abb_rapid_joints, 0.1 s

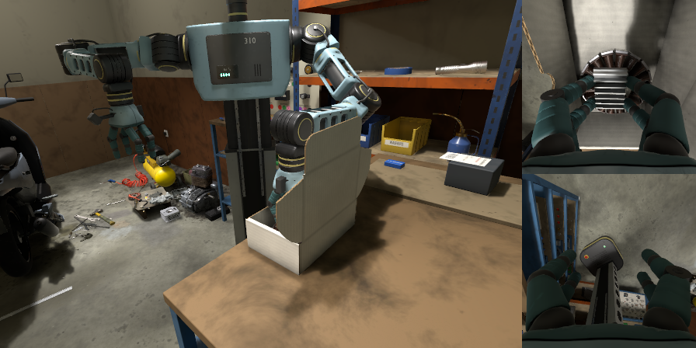R joints 110 87 -117 137 -95 84 -10, 329 -295 1030, 0 1 -100, -50 -86 0, 87, tips 19 -52 131, 19 52 132, -19 51 131, -19 -51 131. L joints 47 24 -58 83 -129 94 93, 500 120 901, 0 0 -100, 69 73 0, 37, tips 18 28 130, 19 -25 131, -19 -25 131, -19 28 131. Torso joints 795. Base. Camera 1058 67 1257, -92 -2 -39, 0 100 -6
T_ROB_R: MoveAbsJ [110.1,87.4,-117.4,137.3,-94.7,84.0,-9.9], vmax, fine, tool0;
T_ROB_R: g_MoveTo 87.0;
T_ROB_R: Set_thumb [18.7,-51.5,131.0];
T_ROB_R: Set_index [18.6,51.7,131.6];
T_ROB_R: Set_middle [-18.6,51.0,131.4];
T_ROB_R: Set_ring [-18.6,-51.3,131.3];
T_ROB_L: MoveAbsJ [47.2,24.1,-58.2,82.9,-129.3,94.0,92.6], vmax, fine, tool0;
T_ROB_L: g_MoveTo 36.7;
T_ROB_L: Set_thumb [18.5,27.9,129.7];
T_ROB_L: Set_index [18.6,-24.9,130.8];
T_ROB_L: Set_middle [-18.6,-25.1,131.1];
T_ROB_L: Set_ring [-18.6,27.7,131.1];
Set_torso [795.1];
Set_base [0.0,0.0,0.0];

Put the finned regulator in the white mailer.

T_ROB_R: g_MoveTo 86.9;
T_ROB_R: Set_thumb [18.7,-51.2,131.0];
T_ROB_R: Set_index [18.6,52.0,131.5];
T_ROB_R: Set_middle [-18.6,51.4,131.4];
T_ROB_R: Set_ring [-18.6,-51.6,131.3];
T_ROB_L: g_MoveTo 32.8;
T_ROB_L: Set_thumb [18.5,29.5,129.7];
T_ROB_L: Set_index [18.6,-25.5,130.9];
T_ROB_L: Set_middle [-18.6,-25.7,131.1];
T_ROB_L: Set_ring [-18.6,29.3,131.1];
Set_base [0.0,0.1,0.0];
